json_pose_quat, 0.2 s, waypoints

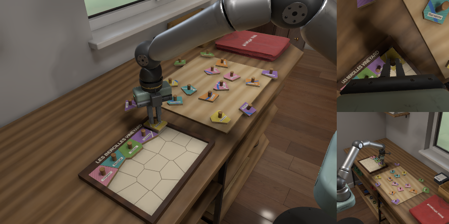R 621 250 50, 0 0 -100, -53 -85 0, 13. Camera 175 722 555, 51 -62 -60, -79 -61 -4
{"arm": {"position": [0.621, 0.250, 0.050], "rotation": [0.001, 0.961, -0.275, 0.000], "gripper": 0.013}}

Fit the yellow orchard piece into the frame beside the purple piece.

{"arm": {"position": [0.621, 0.250, 0.049], "rotation": [-0.001, 0.961, -0.275, 0.004], "gripper": 0.000}}
